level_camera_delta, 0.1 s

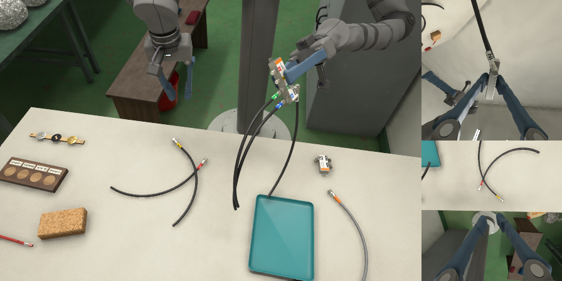R -99 536 584, 5 100 5, -100 5 3, 24. L 147 450 530, -63 -13 -77, 63 -65 -41, 16. Camera 753, -3 78 62, 100 4 0

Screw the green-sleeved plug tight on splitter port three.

R485563502495452503500 L506498496499498499484
